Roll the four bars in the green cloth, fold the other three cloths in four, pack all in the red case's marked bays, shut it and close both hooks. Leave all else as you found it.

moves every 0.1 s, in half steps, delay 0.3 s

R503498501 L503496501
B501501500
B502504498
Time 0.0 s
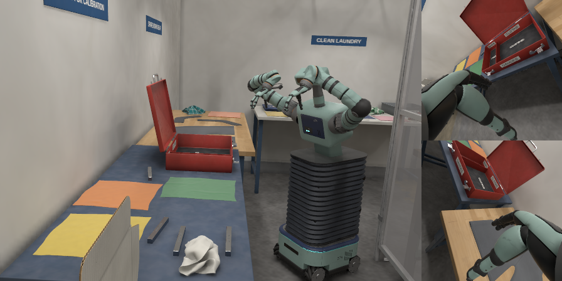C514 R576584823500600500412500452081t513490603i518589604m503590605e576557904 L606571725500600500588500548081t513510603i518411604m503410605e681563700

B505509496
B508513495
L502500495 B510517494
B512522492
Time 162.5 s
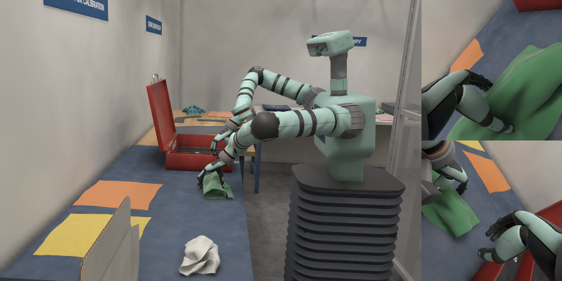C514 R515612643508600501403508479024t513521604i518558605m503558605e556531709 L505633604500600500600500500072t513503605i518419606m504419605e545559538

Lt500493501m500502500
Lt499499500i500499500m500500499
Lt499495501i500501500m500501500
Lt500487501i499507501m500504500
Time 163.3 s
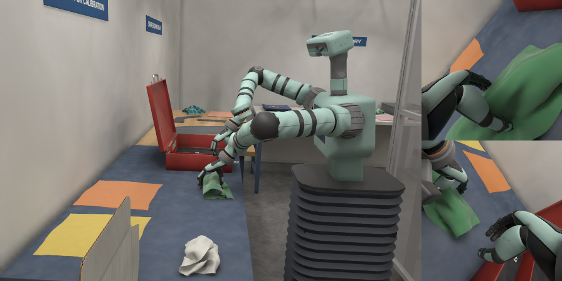C514 R515612643508600501403508478024t513521604i518558605m503558605e556531709 L505633604500600500600500500061t513497605i517424606m504422605e545559538

Lt500501500i500500499m500501500
Lt499512501i500494500m500496501
Lt499517501i500490500m500494501
Lt499516500
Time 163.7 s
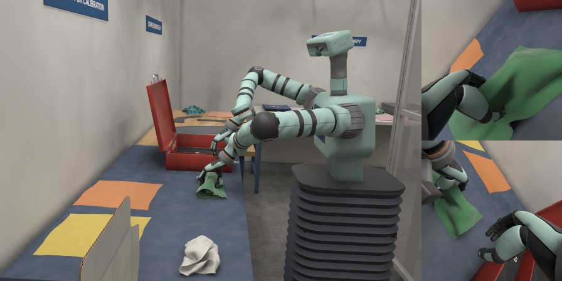C514 R515612643508600501403508478024t513521604i518558605m503558605e556531709 L505633604500600500600500500032t514478604i517435606m504432604e545559538

Lt500509500m500497500
hold
hold
Lt500497500i500502500m500503500
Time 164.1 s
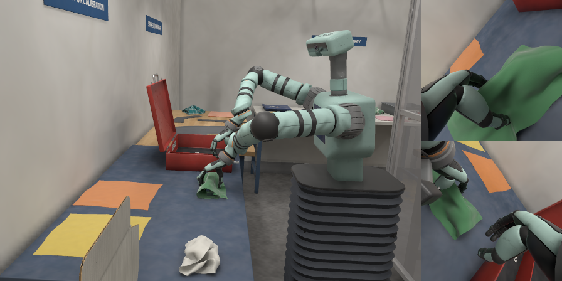C514 R515612643508600501403508479024t513521604i518558605m503558605e556531709 L505633604500600500600500500053t513492605i517427606m504427605e545559538

hold
Li500503500
Lt500491500i500504500m500503500
Lt501477497i500513499m500508499
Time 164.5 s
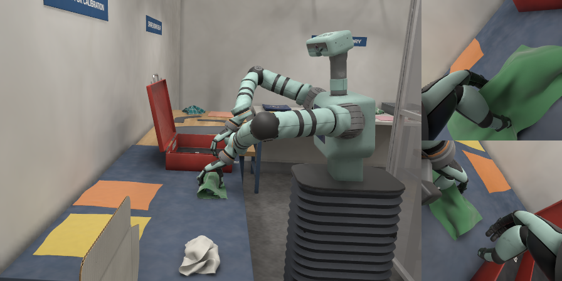C514 R515612643508600501403508479024t513521604i518558605m503558605e556530709 L505633604500600500600500500056t513495605i517426606m504427605e545559537

Lt500501500i501500500m500501500
Lt500504500i500499500m500502500
Li500497500
Lm500501500
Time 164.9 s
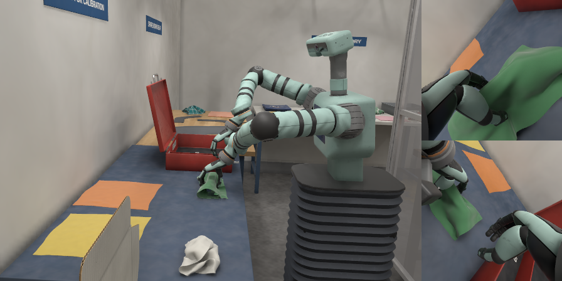C514 R515612643508600501403508478024t513521604i518558605m503558605e556530709 L505633604500600500600500500036t513482604i517435605m504433605e545559537

hold
hold
hold
hold
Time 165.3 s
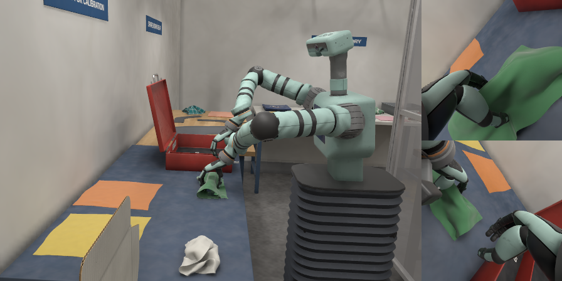C514 R515612643508600501403508479024t513521604i518558605m503558605e556531709 L505633604500600500600500500044t513489604i517432606m504432605e545559538

hold
hold
hold
hold
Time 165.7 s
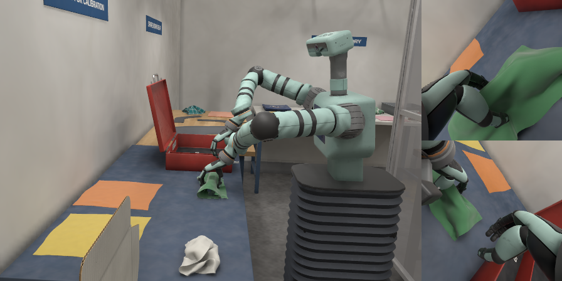C514 R515612643508600501403508478024t513521604i518558605m503558605e556530709 L505633604500600500600500500044t513489604i517432605m504432605e545559538

hold
Lt500495500i500504500m500504500
Li500505500m500505500
Li500505500m500505500
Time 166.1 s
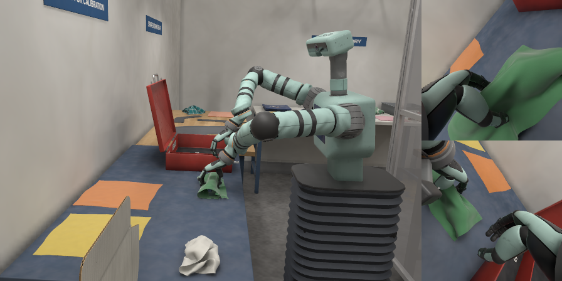C514 R515612643508600501403508478024t513521604i518558605m503558605e556531709 L505633604500600500600500500044t513489604i517432605m504432605e545559538

Lt500495500i500505500m500505500
Li500506500m500505500
Lt500495500i500506500m500505500
Lt500495500i500506500m500505500
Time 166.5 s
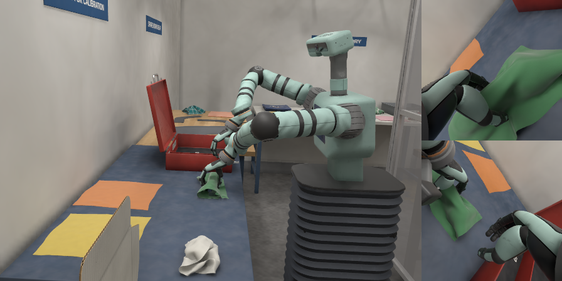C514 R515612643508600501403508478024t513521604i518558605m503558605e556531709 L505633604500600500600500500037t513487605i517437606m504437605e545559537

Lt500494500i500506500m500505500
Lt500493500i500506500m500505500
Lt500498499i500508499m500506499
Li500509499m500506499
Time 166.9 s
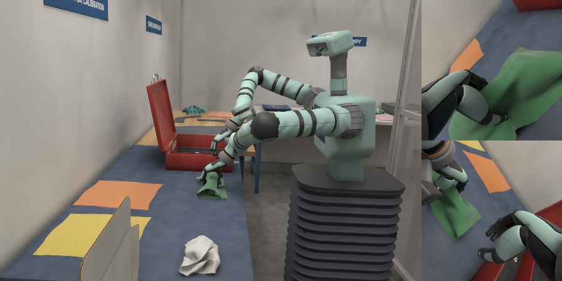C514 R515612643508600501403508478024t513521604i518558605m503558605e556531709 L505633604500600500600500500030t513486605i517443606m504443605e545559538

Lt500497499i500504499m500506499
Lt500497500m500506500
Lm500506500
Lt500493500i500505499m500503499
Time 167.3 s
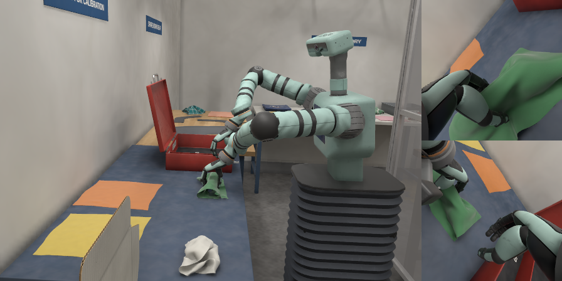C514 R515612643508600501403508478024t513521604i518558605m503558605e556531709 L505633604500600500600500500030t513489605i518447606m504447606e545559538

Lt502477496i499514495m500507496
Lt503464489i499522490m500512493
Lt504458485i499527487m501514493
hold
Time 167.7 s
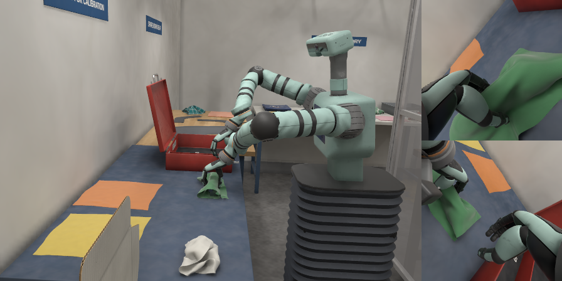C514 R515612643508600501403508478024t513521604i518558605m503558605e556530709 L505633604500600500600500500030t512490605i518447606m503448607e545559537

hold
Lt503459484i500527487m500515493
Lt504458484i499528487m499517493
hold
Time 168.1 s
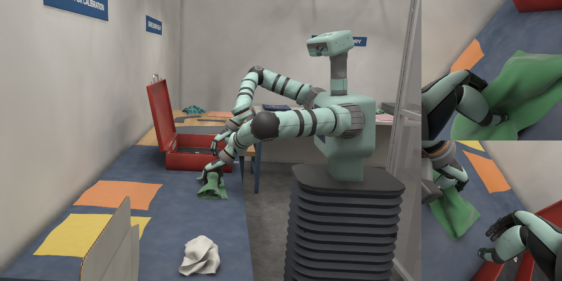C514 R515612643508600501403508478024t513521604i518558605m503558605e556531709 L505632604499600500600501500026t513487605i516449605m505448606e545559537

Lt504457483i498528486m500517493
Lt504456483i497528486m502517493
hold
Li497528486m499518492
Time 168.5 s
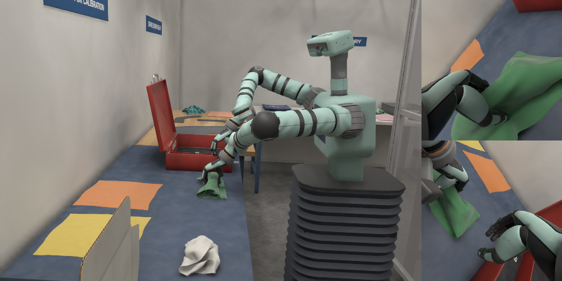C514 R515612643508600501403508478024t513521604i518558605m503558605e556531709 L505632604499600500600501500024t513487605i518451606m502450606e545559538

hold
Lt506455482i496529485
hold
hold
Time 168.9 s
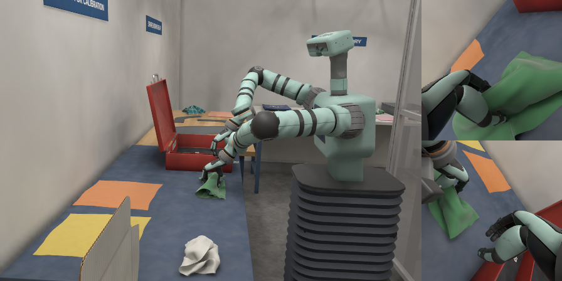C514 R515612643508600501403508479024t513521604i518558605m503558605e556531709 L505632605499600500600501500024t510488605i519451607m504450607e545558538

Lt506453482i497530485m505519491
hold
hold
Lt506452481i497531484m504520490
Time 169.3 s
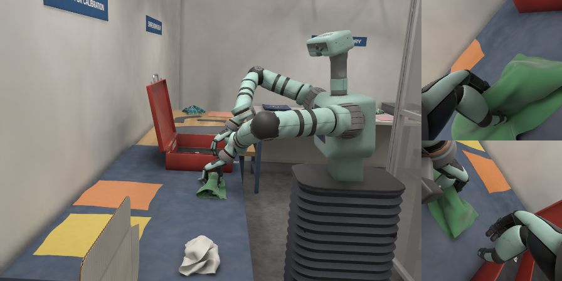C514 R515612643508600501403508478024t513521604i518558605m503558605e556531709 L505632604499600500600501500024t511488605i518452607m500451607e545558537

hold
hold
hold
hold
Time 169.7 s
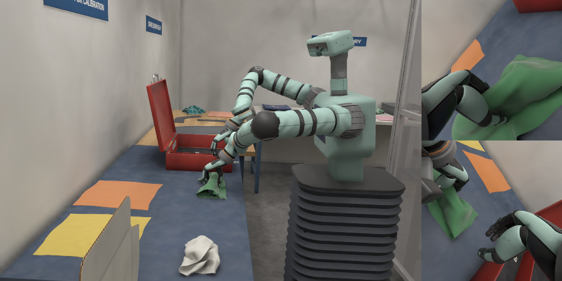C514 R515612643508600501403508478024t513521604i518558605m503558605e556531709 L505632604499600500600501500024t511489605i518453607m502451607e545558537

hold
hold
hold
hold
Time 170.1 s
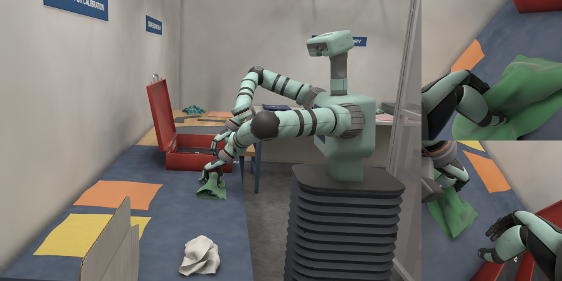C514 R515612643508600501403508478024t513521604i518558605m503558605e556531709 L505632605499600500600501500024t510489605i518453607m503451608e545558537

hold
hold
hold
L504502499
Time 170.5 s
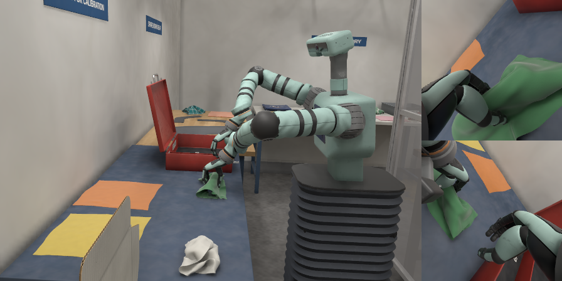C514 R515612643508600501403508478024t513521604i518558605m503558605e556531709 L505632605499600500600501500024t510489605i518454607m503451608e545558537

L502500499
L502498499
L504494500
L504492500
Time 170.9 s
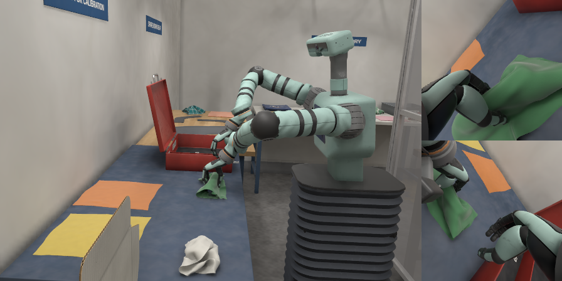C514 R515612643508600501403508478024t513521604i518558605m503558605e556531709 L505632604499600500600501500024t510489605i518453607m503451608e545558537

L503488501
L503486501
L503486501
hold
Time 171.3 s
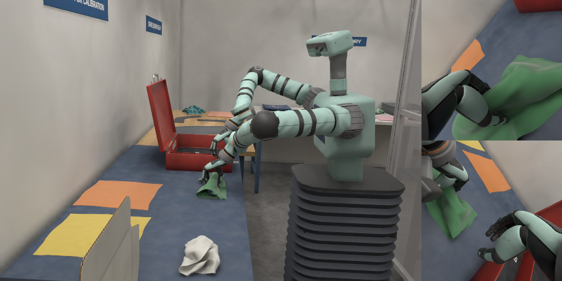C514 R515612643508600501403508479024t513521604i518558605m503558605e556531709 L505632604499600500600501500024t510489605i518453607m503451608e545558537

hold
hold
hold
hold
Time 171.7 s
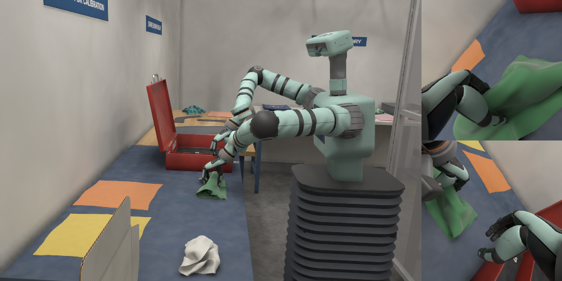C514 R515612643508600501403508479024t513521604i518558605m503558605e556530709 L505631604499600500600501500024t510489605i518453607m503451608e545558537

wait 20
L502486499
L498480501500498500500
L496476501500496500500
L496468501
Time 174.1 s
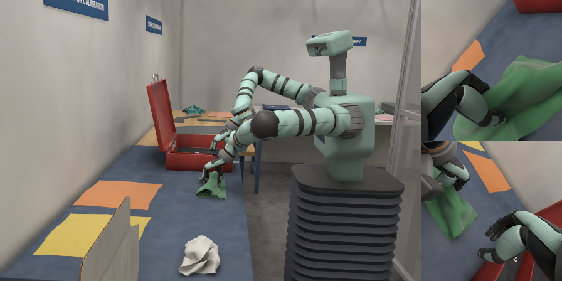C514 R515612643508600501403508479024t513521604i518558605m503558605e556530709 L505631604499600500600501500024t510489605i518453607m503451608e545558537

L496470500499496498500
L494474500
L489478500500496500500
L487478501500496500500
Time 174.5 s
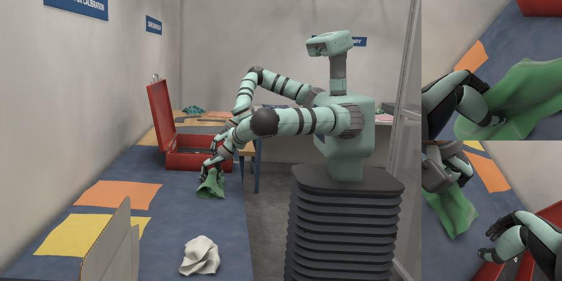C514 R515612643508600501403508478024t513521604i518558605m503558605e556530709 L503627605500600500600500502024t510489605i518454607m503451608e545556537

L484478502500494500500
L479478502500494500500e495490515
L481478501500496500500e495492515
L481480501498496501500e496496512
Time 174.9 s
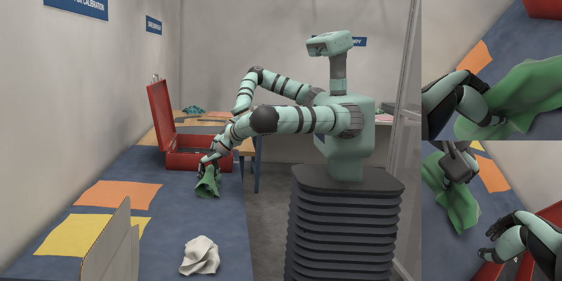C514 R515612643508600501403508479024t513521604i518558605m503558605e556530709 L500624605500600500600500506024t509489605i518454607m503451608e545554538

L483482500500496500500e496500510
L487484501500496500500e497500508
L496486500e497500508
Le499494507
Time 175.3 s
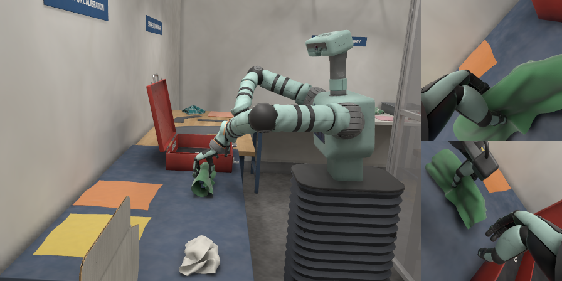C514 R515612643508600501403508479024t513521604i518558605m503558605e556530709 L495622605500600500600500509024t509489605i518454607m503451608e544553540

hold
hold
hold
hold
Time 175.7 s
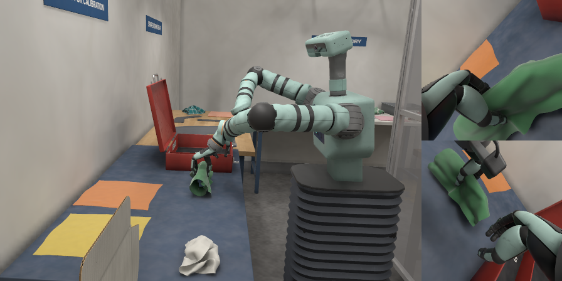C514 R515612643508600501403508478024t513521604i518558605m503558605e556530710 L494621605500600500599500511024t509489605i518454607m503451608e544552541

hold
hold
hold
hold
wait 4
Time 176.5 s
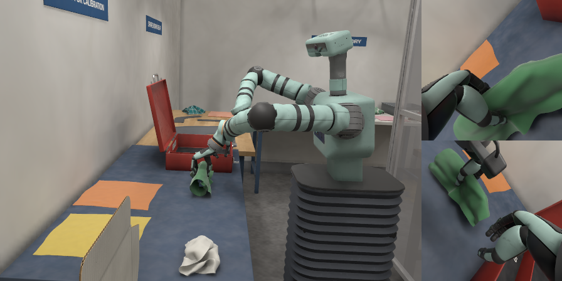C514 R515612643508600501403508478024t513521604i518558605m503558605e556530709 L494621605500600500599500511024t509489605i518454607m503451608e544552541

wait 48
L502490499500500506500
L500490500499500513500
L501488502497500519500
L501488502498500522500
L500490500497500525500
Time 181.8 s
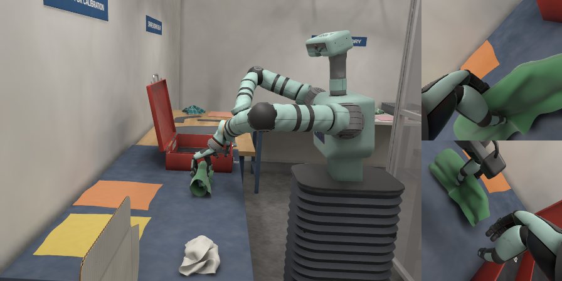C514 R515612643508600501403508479024t513521604i518558605m503558605e556530709 L493621605498600500599502511024t509489605i518454607m503451608e544552541

L498490501495500526500
L499490503497500525500
L498490501497500525500
L500490500498500522500e497514510
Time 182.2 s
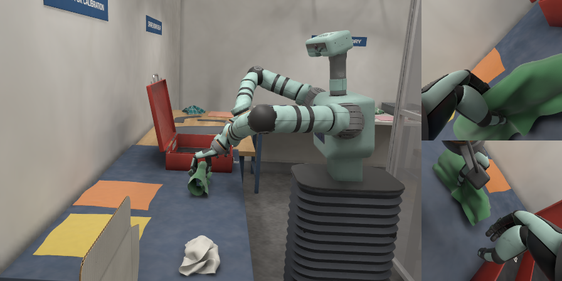C514 R515612643508600501403508478024t513521604i518558605m503558605e556530709 L492621605482598498598518511024t509489605i518454607m503452608e544554541

L503490501497500520500e497512510
L503490501498500516500e497510510
L503492501499500509500e499508507
L506496500e500506504
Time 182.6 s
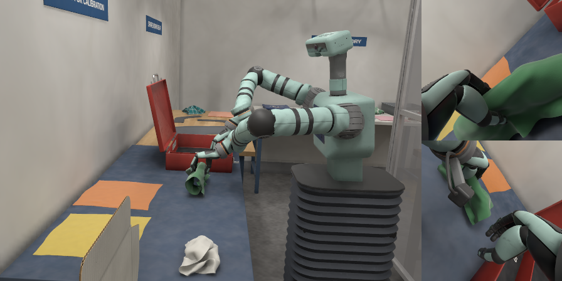C514 R515612643508600501403508479024t513521604i518558605m503558605e556530709 L490621605464593496593536510024t509489605i518454607m503452608e544557542

L511500500e499506503
L517506500e499510503
L522510500e500512504
L523508499e501512504
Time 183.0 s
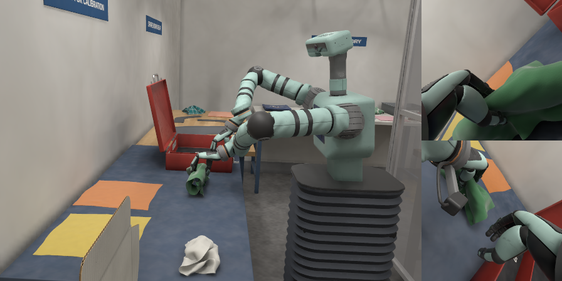C514 R515612643508600501403508479024t513521604i518558605m503558605e556530709 L490621605456590495589544510024t509489605i518454607m503452608e543559543

L523508499e501512502
L526506500499500498500e501510502
L528502500500500496500e500506500
L530500499501500491500e501500497
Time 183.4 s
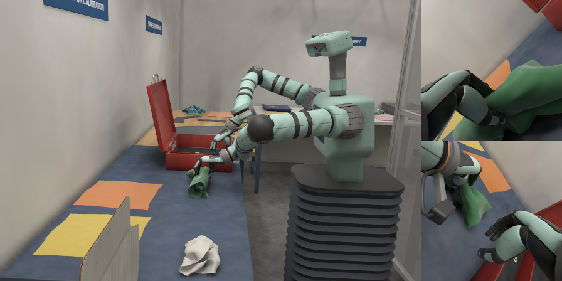C514 R515612643508600501403508479024t513521604i518558605m503558605e556530709 L493625605456590495589544510024t509489605i518454607m503452608e544562543

L532500498500500489500e501498497
L530498499500500489500e501496497
L526498500501500487500e501496497
L522496500501500487500e501492497
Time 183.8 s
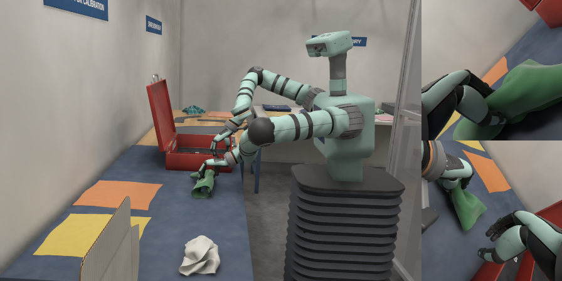C514 R515612643508600501403508478024t513521604i518558605m503558605e556531710 L498628605459591496591541510024t509489605i518454607m503452608e544564542

L517496500502500484500e500490500
L515498500501500482500e499488498
L515496500501500482500e499488498
L513496499503500481500e501488497
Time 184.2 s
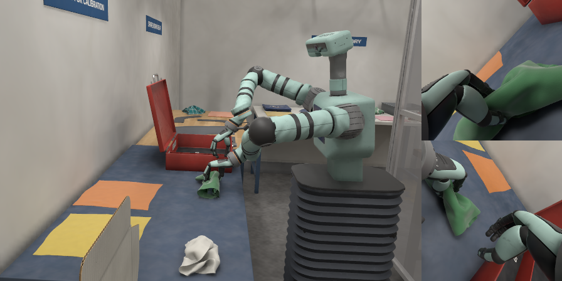C514 R515612643508600501403508478024t513521604i518558605m503558605e556530709 L504629604467594496594533510024t509489605i518454607m503452608e544563541

L513498499503500480500e501490497
L513498499503500480500e501490497
L511498500501500482500e500492500
L508496499501500487500e500496500
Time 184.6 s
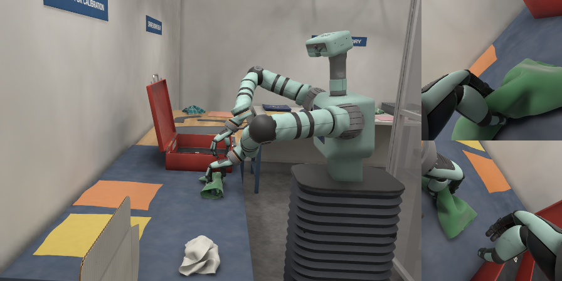C514 R515612643508600501403508478024t513521604i518558605m503558605e556531710 L506630604480598498597520511024t509489605i518454607m503452608e544561540

L506496500502500488500e500496500
hold
L504494500501500497500
hold
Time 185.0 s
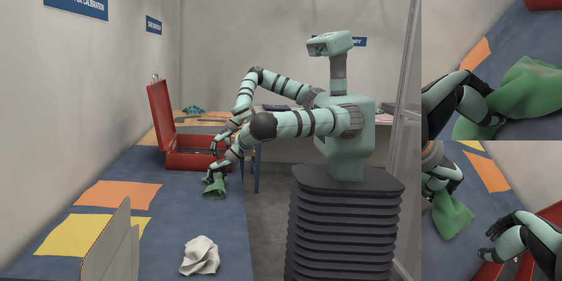C514 R515612643508600501403508478024t513521604i518558605m503558605e556531709 L508631604494600499599507511023t509489605i518454607m503452608e545559539

hold
hold
hold
hold
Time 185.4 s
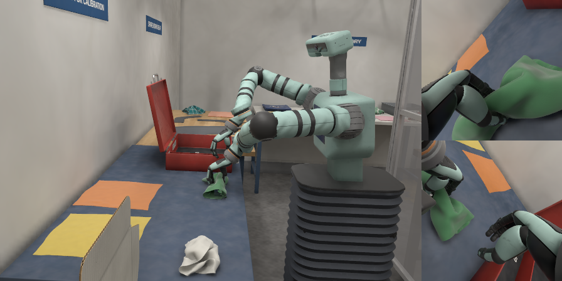C514 R515612643508600501403508479024t513521604i518558605m503558605e556531709 L509631604497600499599503511023t509489605i518454607m503452608e545559539

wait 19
L504496500
L504498500501500497500
hold
L504498499
hold
hold
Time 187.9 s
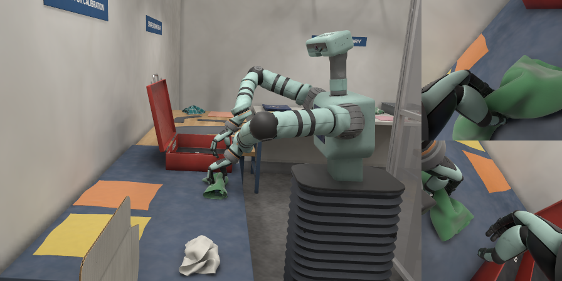C514 R515612643508600501403508479024t513521604i518558605m503558605e556531709 L509631604498600500599502511023t509489605i518454607m503452608e545559539

hold
L503504501t507454483i497528485m502517491
Lt506461489i498516493m501508495
Lt504486499i500493500m501487500
Lt504506500i499474500m501476499
Lt504510499i495473498m500480498
Lt504513499i496477496m501483497
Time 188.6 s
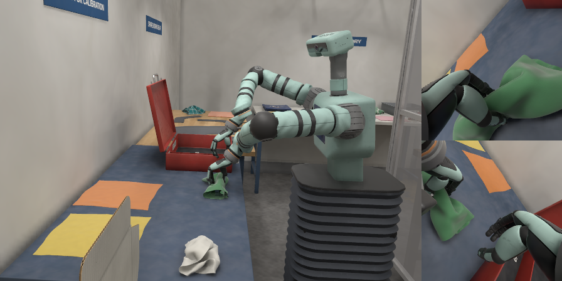C514 R515612643508600501403508478024t513521604i518558605m503558605e556531709 L509632604498600500599502511024t509489605i520454607m501452607e545559539

Lt501507500i498491498m501493499
Lt500502500
Lt499499500
L502496499
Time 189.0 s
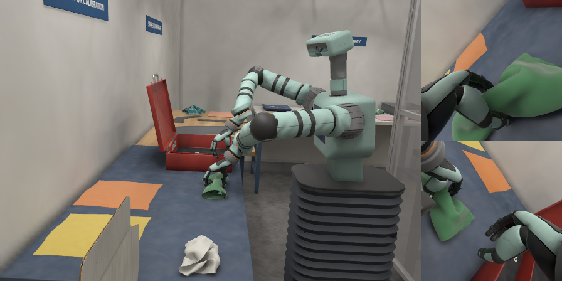C514 R515612643508600501403508478024t513521604i518558605m503558605e556531709 L509632604498600500599502511054t513495604i518427606m503428606e545560539

Li501501500
hold
hold
hold
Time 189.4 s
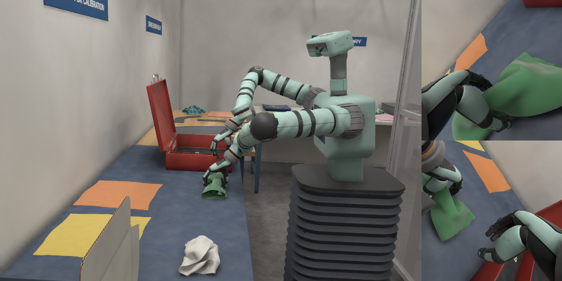C514 R515612643508600501403508479024t513521604i518558605m503558605e556531709 L509632604498600500599502511059t513496604i517425605m503425606e545559539

hold
hold
L502488499
L504478499500502500500t500501500i500499500m500499499
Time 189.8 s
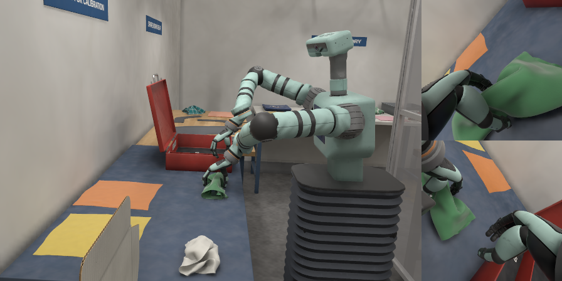C514 R515612643508600501403508479024t513521604i518558605m503558605e556531709 L509632604498600500599502511058t513496604i518425605m503425606e545559539

L504470499
L504464499499504498500m500499500
L504464499
L501464497501504497500t500499500i500501500m500501500
